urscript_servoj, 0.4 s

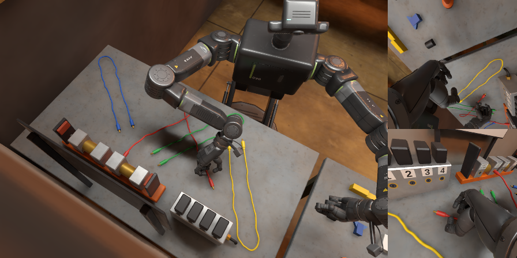R joints 112 32 -108 116 -124 93 -27, 532 -128 888, 36 22 -91, 53 -85 0, 14, tips 17 26 106, 17 66 107, 6 44 74, -10 40 66, -21 39 59. L joints 105 38 -73 55 -70 108 -65, 587 230 1022, -9 -89 -45, 10 -46 88, 15, tips 17 -26 107, 17 -68 108, 6 -43 74, -10 -40 66, -22 -39 60. Torso joints 197. Base. Camera 863 -120 1943, -43 -10 -90, -27 96 2
servoj([1.9553, 0.5514, -1.8841, 2.0312, -2.1697, 1.6258, -0.4734]) # right
rq_move(219) # right
set_thumb([0.017, 0.026, 0.106]) # right
set_index([0.017, 0.066, 0.107]) # right
set_middle([0.006, 0.044, 0.074]) # right
set_ring([-0.010, 0.040, 0.066]) # right
set_little([-0.021, 0.039, 0.059]) # right
servoj([1.8267, 0.6701, -1.2792, 0.9523, -1.2179, 1.8889, -1.1420]) # left
rq_move(216) # left
set_thumb([0.017, -0.026, 0.107]) # left
set_index([0.017, -0.068, 0.108]) # left
set_middle([0.006, -0.043, 0.074]) # left
set_ring([-0.010, -0.040, 0.066]) # left
set_little([-0.022, -0.039, 0.060]) # left
set_torso([0.197])
set_base([0.000, 0.000, 0.0000])

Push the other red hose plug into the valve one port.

servoj([1.9252, 0.5295, -1.8990, 1.9898, -2.2047, 1.5864, -0.4920]) # right
rq_move(214) # right
set_thumb([0.017, 0.026, 0.107]) # right
set_index([0.018, 0.068, 0.107]) # right
set_middle([0.006, 0.044, 0.075]) # right
set_ring([-0.011, 0.040, 0.066]) # right
set_little([-0.021, 0.039, 0.060]) # right
servoj([1.8265, 0.6693, -1.2795, 0.9502, -1.2182, 1.8890, -1.1432]) # left
set_thumb([0.017, -0.026, 0.106]) # left
set_index([0.017, -0.068, 0.107]) # left
set_little([-0.021, -0.039, 0.059]) # left
set_base([0.000, 0.000, 0.0001])
